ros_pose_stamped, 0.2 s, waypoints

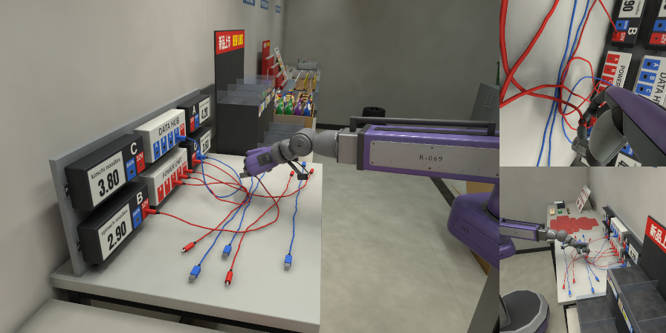R 545 -473 914, 4 -80 -59, 98 15 -14, 0, tips 17 36 104, 19 58 104, 7 33 70, -8 29 65, -17 31 57. Base. Camera 758 489 1354, -19 -90 -39, -98 20 2
pose: {position: {x: 0.5448, y: -0.4726, z: 0.9141}, orientation: {x: 0.556, y: 0.698, z: -0.340, w: 0.297}}
gripper: {position: 0.0000}
thumb: {thumb_x: 0.0173, thumb_y: 0.0359, thumb_z: 0.1044}
index: {index_x: 0.0188, index_y: 0.0582, index_z: 0.1039}
middle: {middle_x: 0.0069, middle_y: 0.0328, middle_z: 0.0700}
ring: {ring_x: -0.0078, ring_y: 0.0292, ring_z: 0.0646}
little: {little_x: -0.0171, little_y: 0.0313, little_z: 0.0567}
base: {forward: 0.0000, left: 0.0000, turn_left: 0.000}

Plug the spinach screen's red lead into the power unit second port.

pose: {position: {x: 0.5840, y: -0.4404, z: 0.9195}, orientation: {x: 0.487, y: 0.748, z: -0.322, w: 0.315}}
gripper: {position: 0.0001}
thumb: {thumb_x: 0.0177, thumb_y: 0.0428, thumb_z: 0.1006}
index: {index_x: 0.0198, index_y: 0.0522, index_z: 0.1008}
middle: {middle_x: 0.0069, middle_y: 0.0329, middle_z: 0.0697}
ring: {ring_x: -0.0081, ring_y: 0.0293, ring_z: 0.0632}
little: {little_x: -0.0159, little_y: 0.0313, little_z: 0.0584}
base: {forward: 0.0001, left: 0.0005, turn_left: 0.000}
